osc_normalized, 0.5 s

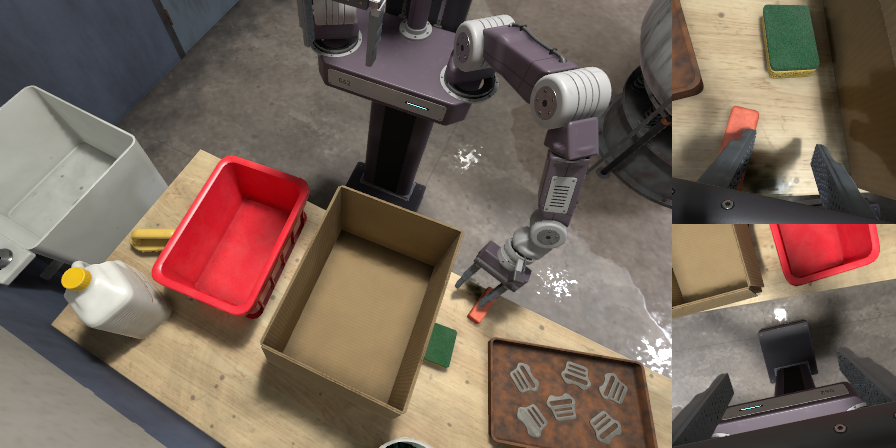R 342 -40 1418, 0 0 -100, 0 -100 0, 110. L 499 401 961, 41 -19 -90, -27 -96 7, 60. Camera 838 195 1862, -37 -19 -91, -43 90 -2

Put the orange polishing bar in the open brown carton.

[0.000, 0.000, 0.000, 0.000, 0.000, 0.000, -1.00, 0.021, 0.263, -0.118, 0.202, 0.303, -0.023, -0.09]
